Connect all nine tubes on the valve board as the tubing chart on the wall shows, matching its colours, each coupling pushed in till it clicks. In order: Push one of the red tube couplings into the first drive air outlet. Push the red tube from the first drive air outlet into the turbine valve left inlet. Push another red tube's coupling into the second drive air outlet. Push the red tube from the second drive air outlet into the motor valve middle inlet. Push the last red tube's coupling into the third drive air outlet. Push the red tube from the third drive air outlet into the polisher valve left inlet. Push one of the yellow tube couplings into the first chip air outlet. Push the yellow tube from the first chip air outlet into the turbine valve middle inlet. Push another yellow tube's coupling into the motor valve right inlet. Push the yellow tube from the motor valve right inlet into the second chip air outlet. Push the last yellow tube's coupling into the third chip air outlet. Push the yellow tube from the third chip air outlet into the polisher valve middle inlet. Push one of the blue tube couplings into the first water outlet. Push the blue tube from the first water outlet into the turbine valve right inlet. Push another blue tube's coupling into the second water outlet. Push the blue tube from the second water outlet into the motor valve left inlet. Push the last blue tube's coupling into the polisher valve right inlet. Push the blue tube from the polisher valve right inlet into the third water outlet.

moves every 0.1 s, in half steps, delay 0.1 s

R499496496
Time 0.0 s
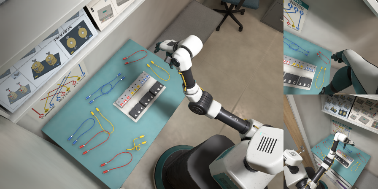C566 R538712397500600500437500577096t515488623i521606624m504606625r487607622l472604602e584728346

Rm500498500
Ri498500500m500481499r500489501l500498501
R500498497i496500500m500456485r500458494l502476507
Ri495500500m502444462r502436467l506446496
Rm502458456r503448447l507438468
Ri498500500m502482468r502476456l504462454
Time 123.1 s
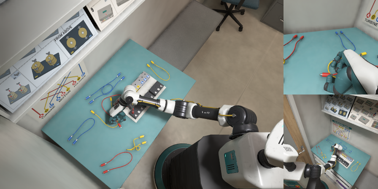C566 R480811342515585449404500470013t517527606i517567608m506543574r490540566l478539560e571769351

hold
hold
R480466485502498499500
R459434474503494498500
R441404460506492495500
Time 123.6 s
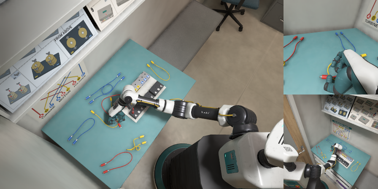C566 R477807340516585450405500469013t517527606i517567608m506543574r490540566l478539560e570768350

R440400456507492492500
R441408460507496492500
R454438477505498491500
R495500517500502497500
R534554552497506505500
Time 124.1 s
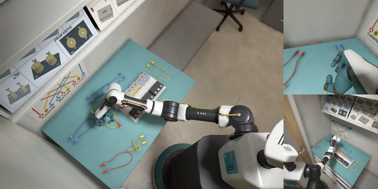C566 R464789333524586454407508465013t517527606i517567608m506543574r490540566l478539560e551749341

R558580574495508509500
R557568572495506509500
R549550559495504507500
R538534542497502505500
R524518521
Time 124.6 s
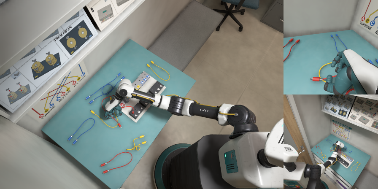C566 R475805349517585450405501470013t517527606i517567608m506543574r490540566l478539560e563760352

hold
hold
hold
R516518462501506502500
R527538431501508502500
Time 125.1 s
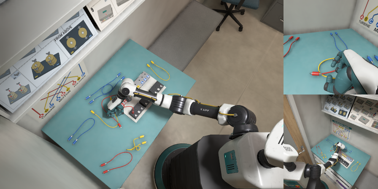C566 R476807351516585449405500470013t517527606i517567608m506543574r490540566l478539560e565761355

R532550427500506500500
R520540451
R509532475
R503520490
R502510499
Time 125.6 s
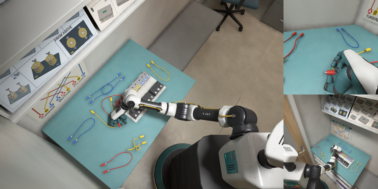C566 R481817338514585449404500474013t517527606i517567608m506543574r490540566l478539560e574772349

R504506499
hold
Ri499501501
hold
hold
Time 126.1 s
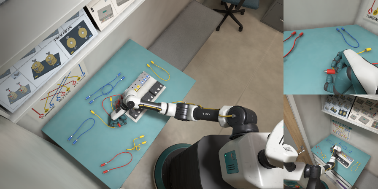C566 R481818338513585449404499474013t517527606i518566607m506543574r490540566l478539560e574772348

R504500505
R500498510r500501501
R500500510i499502502
R501504504
hold
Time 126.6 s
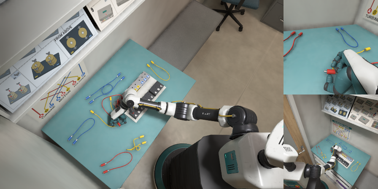C566 R480818340513585449404499474013t517527606i517566607m506543574r490541567l478539560e573771349

R504504502
hold
Rr500500499
hold
Ri499503502
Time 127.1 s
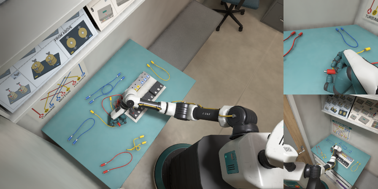C566 R480818340513585449404499474013t517527606i517566607m506543574r490541566l478539560e573771349

R504500502
hold
R503500500
hold
Ri498503502
hold
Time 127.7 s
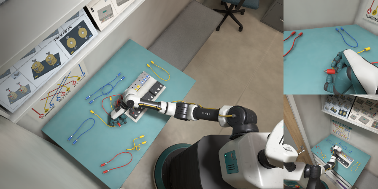C566 R480818340513585449404499474013t517527606i517567608m506543574r490541566l478539560e573771349

Rt501505500i500497501
Ri501495500
Ri501495500
Rt500502500i501494500
Ri500495500
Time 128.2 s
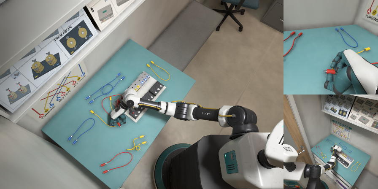C566 R480818340513585449404499474007t518531606i518564608m506543574r490541566l478539560e573771349

Rt500501500i500495500
Rt500502500i500495500
Rt500503500i501495500
Rt500499500i500497500
Rt500502499i500497499
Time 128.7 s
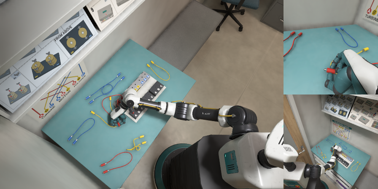C566 R480818340513585449404499474003t518533607i518559608m506543574r490541566l478539560e573771349

Rt501505497i501495497m500500497r500500498l501500498
Rt501507496i501493496r500500497
Rm500500497l501500497
Rt500506498m500500497r500500497
Rm500500497r500500497l500500498
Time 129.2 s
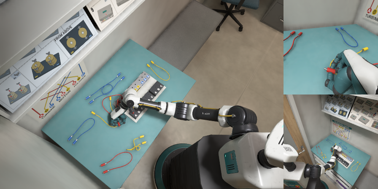C566 R480818340513585449404499474001t518534605i519557607m506543571r490541563l479539557e573771349

Rm500500497l500500498
Ri501494498m500500497r500500497l500500498
hold
Rm500500498l500500498
R504496499t500502499i500499499m500500501r500500501l500500501
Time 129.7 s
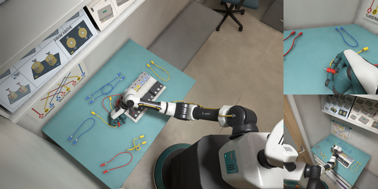C566 R480818340513585449404500474001t518534606i519557607m506543567r490540560l479539554e573771349

Rt499496501i499506500m500499504r500500504l501499502
R503494500t500493500i499510500m500500507l500500506
R502494499t500492501i499510501
R500492497t500496500i499508501r500500502
R500490497i500502501m500500502r500500502l500500501
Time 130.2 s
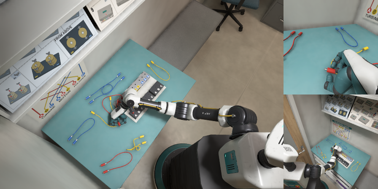C566 R481818340514585449404500474012t518528607i518566607m506543572r490540563l479539558e573771349

R502484499
R502476499m500500501r500500502
R503464498
R503460498
R502472499
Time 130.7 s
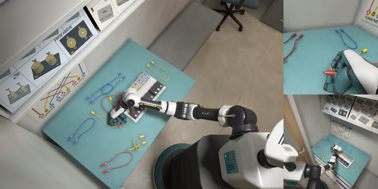C566 R481814340514585449404500474014t517527607i518568608m506543574r491540566l479539560e574771350

hold
hold
hold
R503496498
hold
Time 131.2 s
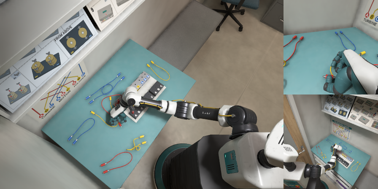C566 R480811340514585449404500474014t517527607i518568608m506543574r491540566l479539560e574771351

R500470487500496497500
R497434470502492493500
R495398455505488491500
R499378453506486488500
R498380458500488487500
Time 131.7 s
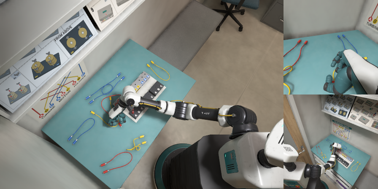C566 R480800335519585451405504469014t517527607i518568608m506543574r491540566l479539560e570769348

R497400470496492488500
R492468503493500495500
R491544540494506505500
R495594565497512510500
R502598567500512513500
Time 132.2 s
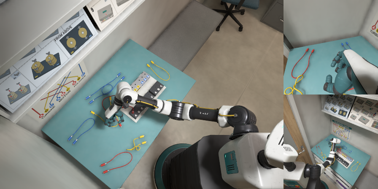C566 R478787333526583450406508466014t517527607i518568608m506543574r491540566l479539560e564763348

R507582558503510513500
R509564544503510510500
R508538527
R505516509
R503500500501500502500
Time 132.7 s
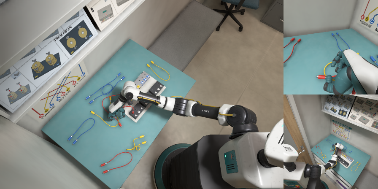C566 R479806346514585449404500474014t517527607i518568608m506543574r491540566l479539560e571767354

hold
hold
hold
hold
hold
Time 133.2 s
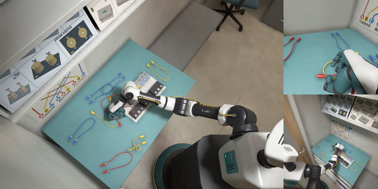C566 R479807347514585449404500474014t517527607i518568608m506543574r491540566l479539560e571767354

hold
R511518481500496500500
R517540466500494500500
R517550464500494500500
R511542476
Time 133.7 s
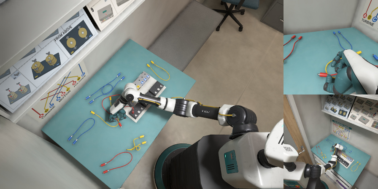C566 R480811344515585449404500472014t517527607i518568608m506543574r491540566l479539560e572769352

R507530487
R503518495
R502508499
R502504499i500499500
Ri499500500r499500500
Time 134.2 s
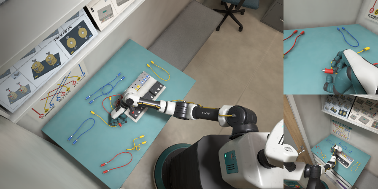C566 R481818341516585449405500470014t517527607i518567608m506543574r491540566l479539560e572770350

hold
hold
hold
hold
R504500499
